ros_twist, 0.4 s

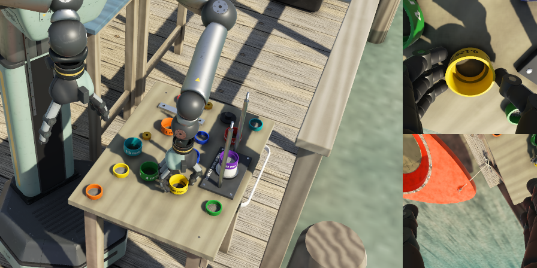R 497 -245 432, 0 0 -100, 0 100 0, 126, tips 0 -75 145, 23 74 147, 0 74 147, -23 74 147. L 535 84 30, 1 1 -100, 58 81 1, 56, tips 0 38 145, 23 -35 147, 0 -35 147, -23 -35 146. Base. Camera 1297 -751 1334, -46 55 -70, 69 72 11

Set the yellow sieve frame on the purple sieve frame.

right_twist: {linear: {x: 0.000, y: 0.000, z: 0.000}, angular: {x: 0.00, y: 0.00, z: 0.00}}
right_gripper: {position: 0.126}
right_thumb: {thumb_x: 0.000, thumb_y: 0.000, thumb_z: 0.000}
right_index: {index_x: 0.000, index_y: 0.000, index_z: 0.000}
right_middle: {middle_x: 0.000, middle_y: 0.000, middle_z: 0.000}
right_ring: {ring_x: 0.000, ring_y: 0.000, ring_z: 0.000}
left_twist: {linear: {x: 0.000, y: 0.003, z: 0.003}, angular: {x: 0.00, y: 0.00, z: 0.00}}
left_gripper: {position: 0.038}
left_thumb: {thumb_x: 0.000, thumb_y: -0.016, thumb_z: -0.003}
left_index: {index_x: 0.000, index_y: 0.009, index_z: -0.002}
left_middle: {middle_x: 0.000, middle_y: 0.012, middle_z: -0.002}
left_ring: {ring_x: 0.000, ring_y: 0.009, ring_z: -0.002}
cmd_vel: {linear: {x: 0.000, y: 0.000}, angular: {z: 0.000}}
